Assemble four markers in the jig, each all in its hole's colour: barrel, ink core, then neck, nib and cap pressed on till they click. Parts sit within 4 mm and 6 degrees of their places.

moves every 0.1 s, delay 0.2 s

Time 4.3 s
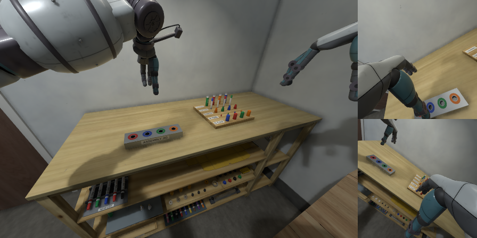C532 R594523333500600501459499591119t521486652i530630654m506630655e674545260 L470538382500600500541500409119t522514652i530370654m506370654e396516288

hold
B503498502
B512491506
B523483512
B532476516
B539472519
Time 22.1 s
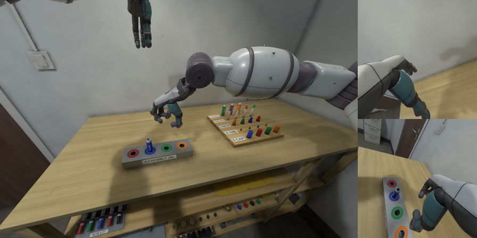C532 R493570362500600500413499549025t524526633i525590635m509554593e630526327 L466498392500600500541500409119t522514652i530370654m506370654e411494289

R545500531500498499500
R544501531500498500500
R544501532500498500500
R544501532500498499500
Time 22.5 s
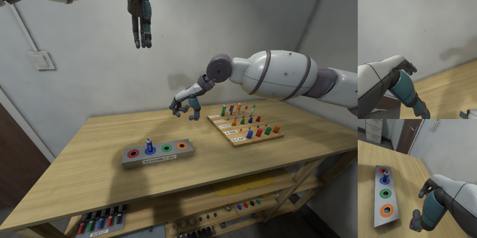C532 R512571376500600500411500546025t524526633i525590635m509555593e641531318 L466498392500600500541500409119t522514652i530370654m506370654e411494289

R544500532500498499500e512508489
R544500531500498499500
R545501532500498500500
R544500532500497500500
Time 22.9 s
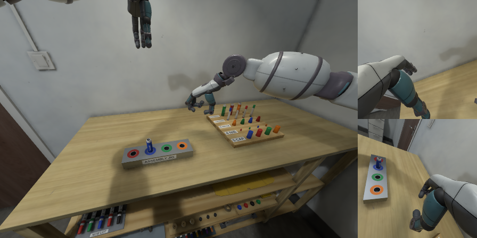C532 R534571391500600500410500543025t524526633i525590635m509555593e646534313 L466498392500600500542500409119t522514652i530370654m506370654e411494289

R544501531
R544501532501498499500
R545500532501498499500e500503502
R544500532500498499500e497503503
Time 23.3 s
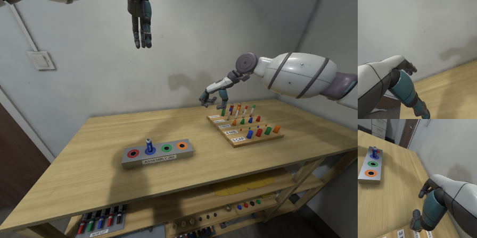C532 R551571403499600499408500540025t524526633i525590635m509555593e648534311 L466498392500600500541500409119t522514652i530370654m506370654e411494289

R544501531500498499500e496501505
R544500532e494499507
R544501532500499499500e492499509
R544501531500499499500
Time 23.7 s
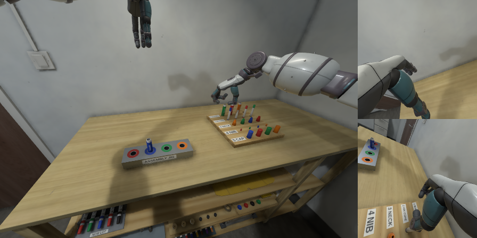C532 R571571417500600500407500537025t524526633i525590635m509555593e646535313 L466498392500600500541500409119t522514652i530370654m506370654e411494289

R544501532500499499500
R544501532501499499500
R541503530
R536506526
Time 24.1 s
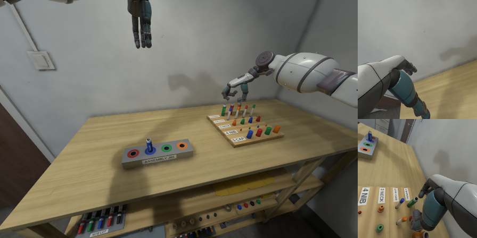C532 R592571432499600500406499535025t524526633i525590635m509555593e640533319 L466498392500600500541500409119t522514652i530370654m506370654e411494289

R524511518
R512514509
R504512503
R501507501
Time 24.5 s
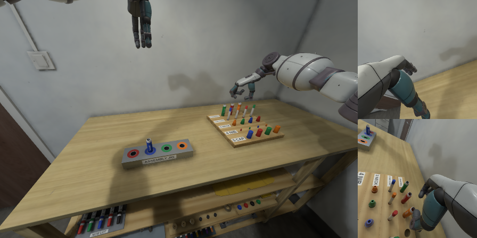C532 R603575440499600500406499535025t524526633i525590635m509555593e634533325 L466498392500600500541500409119t522514652i530370654m506370654e411494289

R500503500
hold
hold
hold
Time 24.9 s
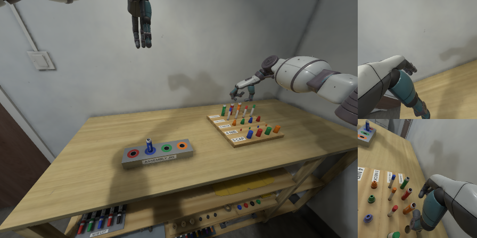C532 R604578440500600500406500535025t524526633i525590635m509555593e634534325 L466498392500600500541500409119t522514652i530370654m506370654e411494289

hold
R500502499t500504500i500497500
R499505498t500505500i501495500
R499509497i501495500
R499512497t500503500i501495500
